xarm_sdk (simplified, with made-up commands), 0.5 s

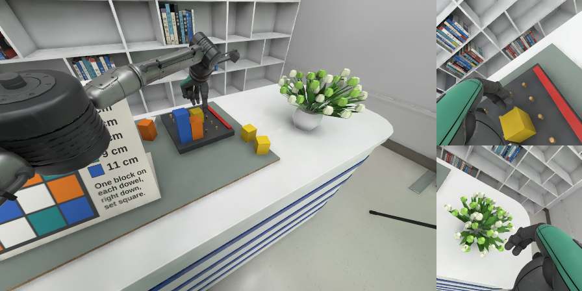R 579 -467 403, -1 1 -100, 98 20 -1, 63, tips 15 8 125, 24 86 126, 6 85 125, -10 40 66, -21 39 59. L 782 68 110, 0 -2 -100, -86 -51 1, 61, tips 15 -9 124, 24 -85 125, 6 -85 125, -10 -41 62, -21 -40 56. Base. Head 0 22. Camera 245 0 387, 75 0 -66, 0 -100 0
right.set_servo_cartesian([579.0, -467.4, 402.8, -179.4, -0.5, 101.4])
right.set_gripper_position(555)
right.move_thumb(15.0, 7.8, 124.7)
right.move_index(23.6, 85.7, 125.6)
right.move_middle(6.0, 85.3, 125.3)
right.move_ring(-10.1, 39.8, 65.9)
right.move_little(-21.5, 39.3, 59.5)
left.set_servo_cartesian([781.6, 68.1, 109.7, 179.7, -1.0, -59.3])
left.set_gripper_position(540)
left.move_thumb(14.8, -8.6, 124.3)
left.move_index(24.3, -84.5, 125.2)
left.move_middle(6.5, -84.7, 125.4)
left.move_ring(-9.9, -41.1, 62.1)
left.move_little(-21.4, -39.8, 56.4)
base.move(0.0, 0.0, 0.0)
head.move(0.0, 21.5)

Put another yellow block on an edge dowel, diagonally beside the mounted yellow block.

right.set_servo_cartesian([579.0, -467.7, 402.5, -179.4, -0.5, 101.4])
right.set_gripper_position(557)
right.move_thumb(15.0, 7.6, 124.7)
right.move_index(23.7, 85.3, 125.5)
right.move_middle(6.0, 85.5, 125.3)
right.move_ring(-10.2, 40.2, 65.0)
right.move_little(-20.8, 39.3, 58.9)
left.set_servo_cartesian([735.3, -44.6, 117.2, 180.1, -8.0, -58.7])
left.set_gripper_position(549)
left.move_thumb(14.9, -8.0, 124.2)
left.move_index(23.3, -85.5, 125.2)
left.move_middle(6.4, -85.1, 125.4)
left.move_ring(-9.9, -40.3, 65.0)
left.move_little(-21.4, -39.8, 58.4)
base.move(-0.1, 0.0, 0.0)
